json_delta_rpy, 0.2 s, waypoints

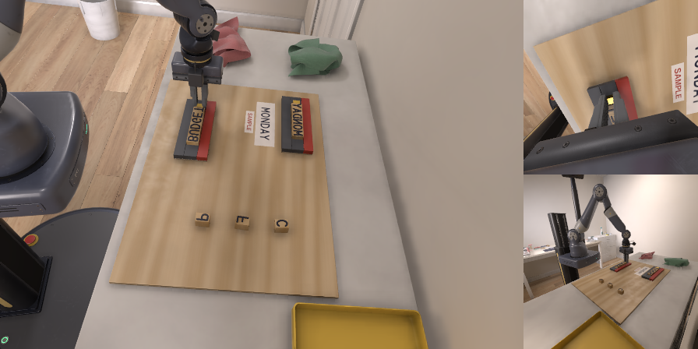R 423 196 45, 0 0 -100, 98 -18 0, 12. Camera 414 -495 647, 17 59 -79, 98 -15 10

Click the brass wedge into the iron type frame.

{"arm": {"position": {"x": -0.5, "y": -0.4, "z": -5.2}, "rotation": {"roll": 0.2, "pitch": 0.1, "yaw": 0.0}}}
